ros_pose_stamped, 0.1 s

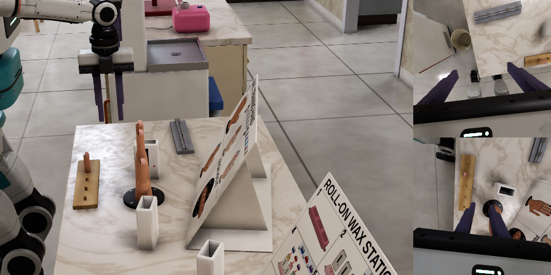R 437 -385 203, 1 -1 -100, 100 5 1, 35. L 440 -4 276, 0 0 -100, 0 -100 0, 128. Base. Camera 559 -1841 802, 7 91 -42, 100 -8 -1
right_pose: {position: {x: 0.4373, y: -0.3847, z: 0.2026}, orientation: {x: 0.690, y: 0.724, z: -0.001, w: 0.004}}
right_gripper: {position: 0.0354}
left_pose: {position: {x: 0.4404, y: -0.0041, z: 0.2760}, orientation: {x: 1.000, y: 0.001, z: -0.001, w: 0.000}}
left_gripper: {position: 0.1280}
base: {forward: 0.0000, left: 0.0000, turn_left: 0.000}

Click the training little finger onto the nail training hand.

right_pose: {position: {x: 0.4070, y: -0.3582, z: 0.1746}, orientation: {x: 0.690, y: 0.724, z: 0.000, w: 0.001}}
left_pose: {position: {x: 0.4404, y: -0.0041, z: 0.2759}, orientation: {x: 1.000, y: 0.001, z: 0.000, w: 0.000}}
base: {forward: -0.0001, left: 0.0000, turn_left: 0.000}
